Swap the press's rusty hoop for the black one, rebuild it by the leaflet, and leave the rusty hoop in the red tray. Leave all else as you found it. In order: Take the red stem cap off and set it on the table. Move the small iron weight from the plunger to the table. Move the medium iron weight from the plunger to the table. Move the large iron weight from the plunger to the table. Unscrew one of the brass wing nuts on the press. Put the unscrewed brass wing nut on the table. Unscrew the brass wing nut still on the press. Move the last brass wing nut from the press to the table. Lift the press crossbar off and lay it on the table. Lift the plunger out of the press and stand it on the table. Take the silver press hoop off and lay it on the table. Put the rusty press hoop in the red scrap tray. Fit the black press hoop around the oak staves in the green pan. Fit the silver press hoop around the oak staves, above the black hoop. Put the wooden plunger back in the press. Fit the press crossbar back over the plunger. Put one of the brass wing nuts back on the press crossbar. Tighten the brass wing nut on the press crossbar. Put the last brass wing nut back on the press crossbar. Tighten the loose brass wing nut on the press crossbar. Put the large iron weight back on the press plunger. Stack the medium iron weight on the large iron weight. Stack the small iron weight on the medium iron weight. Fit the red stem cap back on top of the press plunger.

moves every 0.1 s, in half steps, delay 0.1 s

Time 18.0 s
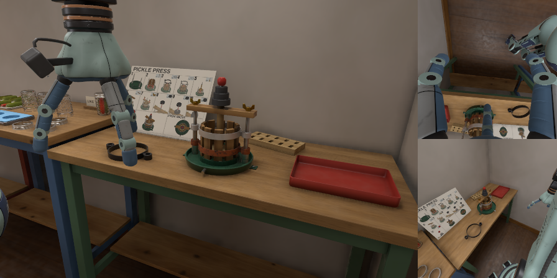C519 R460534346500600500431500572142t500418647i571541647m429541647e392432382

hold
R500494500
R502478502e500480500
R502462502e500460498
R504452503500500498500e501448496
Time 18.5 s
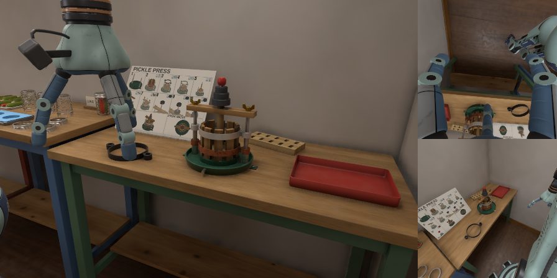C519 R460530346500600500431500572142t500418647i571541647m429541647e392430382

R504454503e501450496
R500458500e503452494
R496476497500500502500e507456491
R497492495e507474493
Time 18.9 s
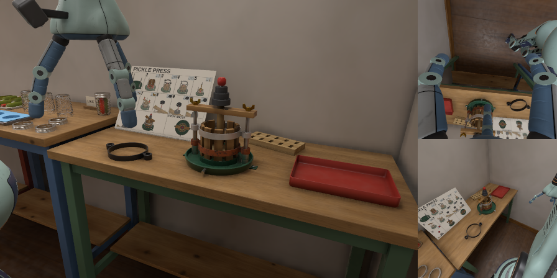C519 R461521347501600500431501572142t500418647i571541647m429541647e392419381

R498502498
hold
hold
hold
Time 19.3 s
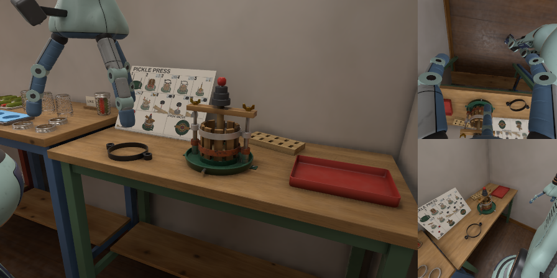C519 R460521346500600500431500572142t500418647i571541647m429541647e393416380

hold
B501498501
B502494504
B504490507
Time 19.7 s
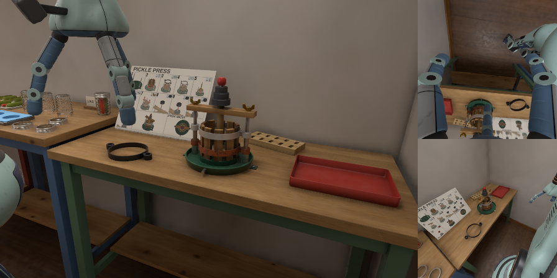C519 R461520347500600500431500572142t500418647i571541647m429541647e393416380

B505486509
B506482511
B507479514
B509477516
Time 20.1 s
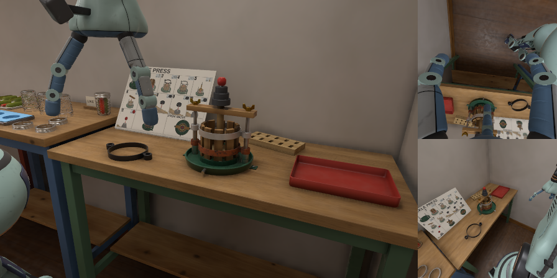C519 R468520346500600500428500570142t500418647i571541647m429541647e399416378

B510473518
B511471519
B512468521
B513466522
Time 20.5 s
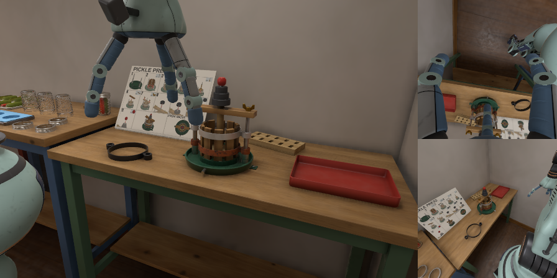C519 R482520347500600500425500566142t500418647i571541647m429541647e410416374

B513465523
B513464524
B514463525
B514462525
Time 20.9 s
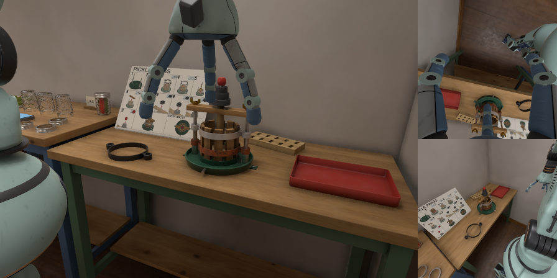C519 R500520348500600500420500560142t500418647i571541647m429541647e426416371

B514462526
B514462525
B514463524
B514464524
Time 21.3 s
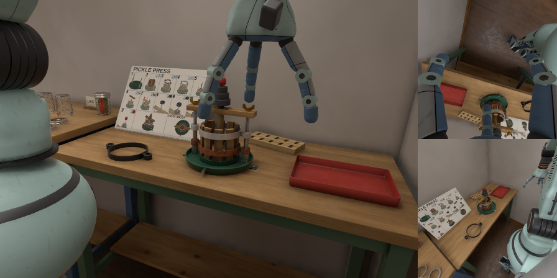C519 R518520351500600500416500554142t500418647i571541647m429541647e443416368

B513466523
B512468521
B511470520
B510473518
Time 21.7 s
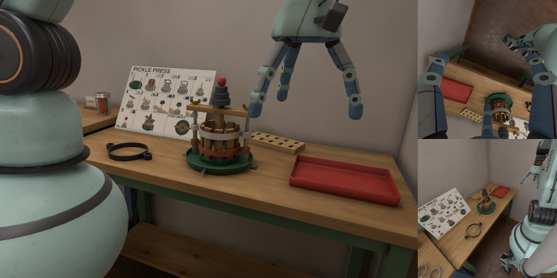C519 R535521355500600500412500548142t500418647i571541647m429541647e459416367

B509476516
B508479514
B506482512
B505485510
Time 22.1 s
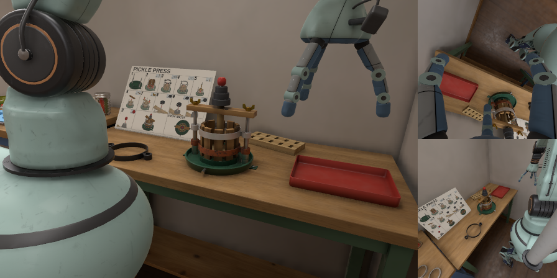C519 R546521358500600500410500544142t500418647i571541647m429541647e470416366

B504489507
B502493505
hold
hold
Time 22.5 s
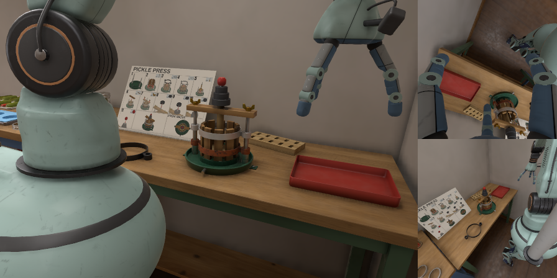C519 R551521360500600500409500542142t500418647i571541647m429541647e475416366

hold
R500500500
hold
hold
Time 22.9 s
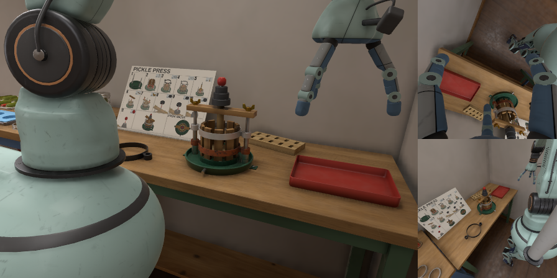C519 R550520360500600500409500542142t500418647i571541647m429541647e475416366

hold
R481494524500504500500t500503500i497498500m503498500
R459488549500508500500t500512500i490494500m510494500
R442482571500512500500i490494500m510494500
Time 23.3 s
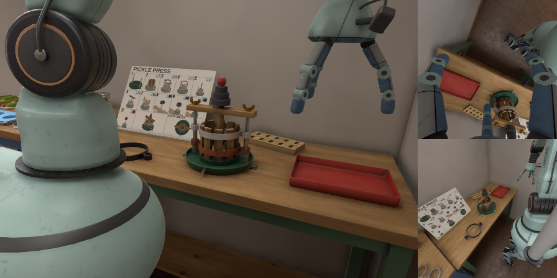C519 R548520363500600500410500544142t500420647i569540647m431540647e474416367

R434478582500514500500t500510499i491495499m509495499
R430478587500518500500t500507499i491495499m509495499
R430478587502522502500t500506500i496498500m504498500
R430478587502522502500t500505500i495498500m504498500
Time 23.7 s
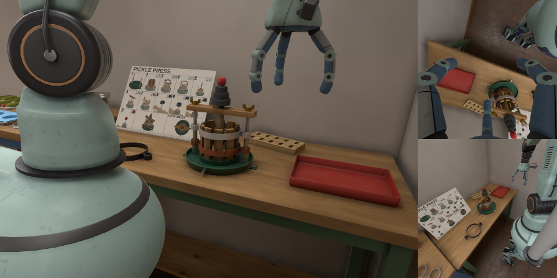C519 R533515380501600499416501555114t500434646i556532646m444532646e459413369

R430478587502522502500t500500501i496498501m504498501
R428478587502524502500t500507502i482489500m518489500
R428478587502524502500t500502500i499499500m502499500
R428480587502524502500t500503500i498498500m503499500
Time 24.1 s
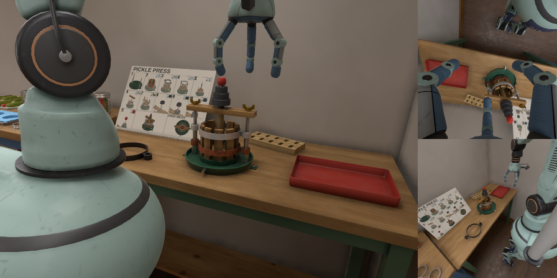C519 R518511399501600499427501568096t500439648i546527647m454527647e448411367

R430480587502522502500t500500499i508504500m493504500
R430478587502518502500
R430478585502516502500
R442482573502514502500i501501499m498501499
